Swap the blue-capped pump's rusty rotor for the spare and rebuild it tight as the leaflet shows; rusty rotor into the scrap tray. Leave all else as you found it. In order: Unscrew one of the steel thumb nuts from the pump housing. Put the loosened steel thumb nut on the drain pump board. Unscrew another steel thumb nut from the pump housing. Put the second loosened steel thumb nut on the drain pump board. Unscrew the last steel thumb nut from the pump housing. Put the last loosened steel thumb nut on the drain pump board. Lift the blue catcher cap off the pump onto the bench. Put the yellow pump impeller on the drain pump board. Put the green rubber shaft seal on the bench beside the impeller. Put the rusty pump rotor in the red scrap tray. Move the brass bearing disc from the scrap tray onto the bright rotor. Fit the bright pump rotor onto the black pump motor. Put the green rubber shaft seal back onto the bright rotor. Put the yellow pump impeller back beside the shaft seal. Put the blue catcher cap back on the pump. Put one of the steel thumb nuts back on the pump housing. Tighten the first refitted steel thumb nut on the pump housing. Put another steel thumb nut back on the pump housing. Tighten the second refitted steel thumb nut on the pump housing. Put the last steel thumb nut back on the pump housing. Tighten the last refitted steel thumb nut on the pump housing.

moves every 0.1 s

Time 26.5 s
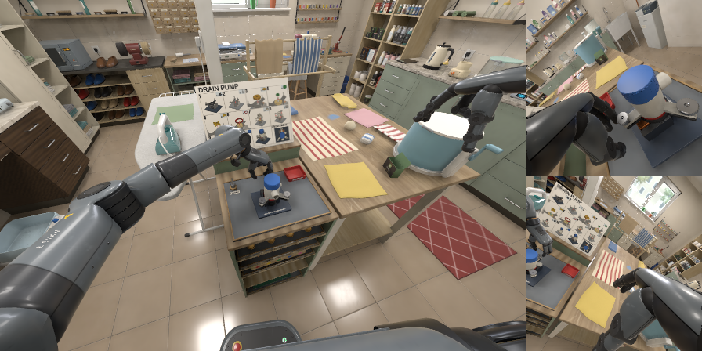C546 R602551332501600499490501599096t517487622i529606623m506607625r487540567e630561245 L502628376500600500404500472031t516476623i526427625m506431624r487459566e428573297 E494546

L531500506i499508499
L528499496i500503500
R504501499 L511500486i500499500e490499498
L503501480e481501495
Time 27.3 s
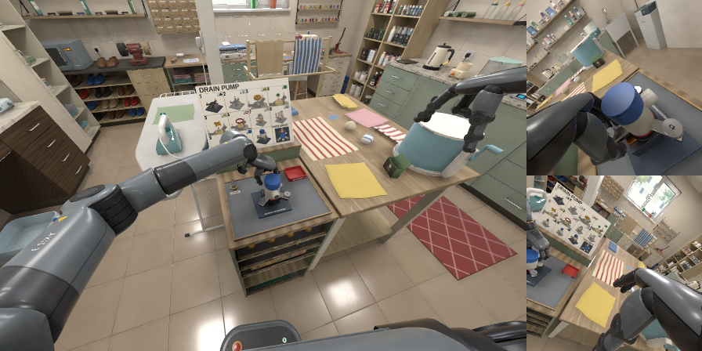C546 R602551332501600500490500599096t517487622i529606623m506607625r487540567e630561245 L507628368500600500404500472032t518476624i526430624m506426626r487459566e424574296 E494546

L491501514
L492501519t499501500m500505499
R498500501 L490501518m500505499
R498500501 L485500514m500501500
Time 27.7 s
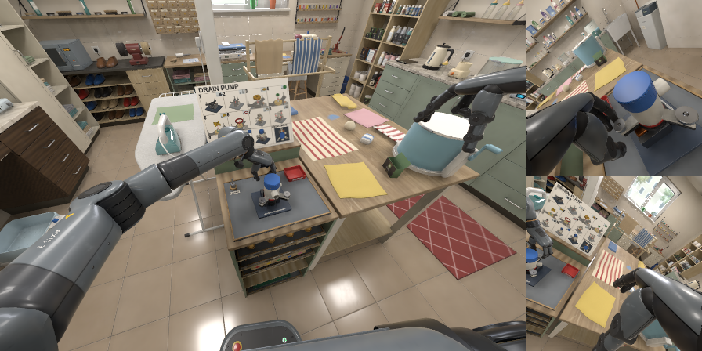C546 R602551332501600499490501599096t517487622i529606623m506607625r487540567e630561245 L504628374500600500404500472032t517476624i526425625m506431625r487459566e428573298 E494546

L486500509i499506500
L508500507i499507500
L531500505i499508500
L527500496i500502500
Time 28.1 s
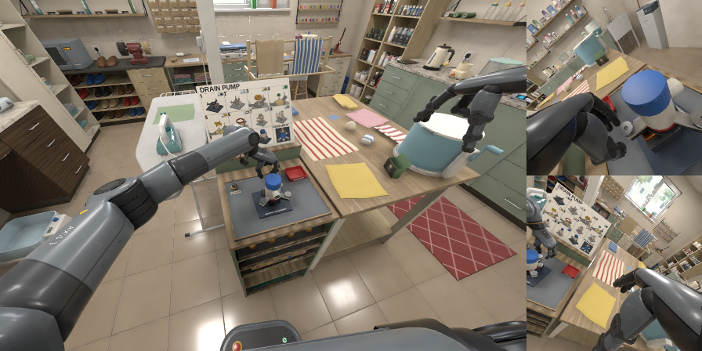C546 R602550332501600500490501599096t517487622i529606623m506607625r487540567e631561245 L511628376500600499404500472029t517476624i525432625m506430625r487459566e435573299 E494546

R504500499 L511500486i500499500
L503500480e481501495
L503499478i500498500
L493499482t504496500
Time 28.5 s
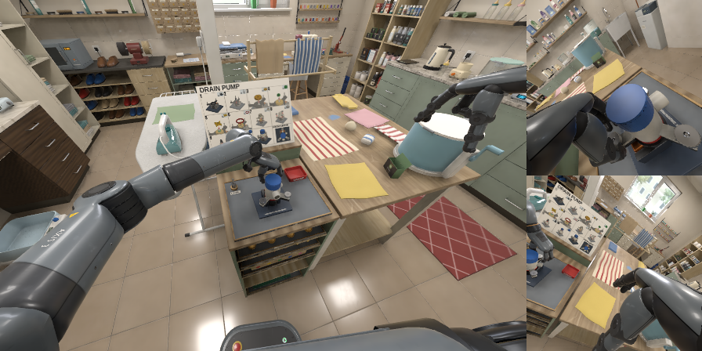C546 R603550332501600500490501599096t517487622i529606623m506607625r487540567e631561245 L512629368500600500404500472032t516479624i526430625m506430625r487459566e430573298 E494546

L482500490t503495500
L484500504t501498500
L491501514
R498500501 L492501519t499501500
